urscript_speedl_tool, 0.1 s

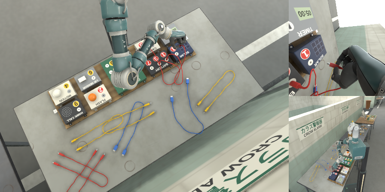R 214 1052 553, 42 77 -48, 75 0 66, 0, tips 18 35 107, 19 55 108, 7 44 63, -10 42 56, -22 42 51. Base. Camera 1187, 0 97 24, 100 0 0

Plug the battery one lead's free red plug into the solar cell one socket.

speedl(in_tool([0.088, -0.005, 0.081, 0.35, -0.85, 0.29]), a=5)
rq_move(255)
set_thumb([0.000, 0.000, 0.000])
set_index([0.000, 0.000, 0.000])
set_middle([0.000, 0.000, 0.000])
set_ring([0.000, 0.000, 0.000])
set_little([0.000, 0.000, 0.000])
set_base([0.000, 0.000, 0.00])
